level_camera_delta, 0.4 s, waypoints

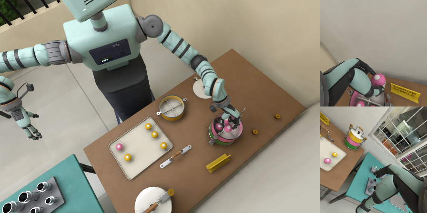R -550 686 245, 0 100 0, 36 0 -93, 81, tips 13 -10 103, 18 89 104, 3 90 105. L 258 770 256, -9 86 -50, -98 -1 18, 19, tips 13 -17 104, 13 -61 105, 6 -37 56. Base. Camera 1020, -5 90 43, 100 6 0

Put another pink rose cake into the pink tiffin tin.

R500500500 L542572513500488499485t501496499i500504499m500500500 B500500500
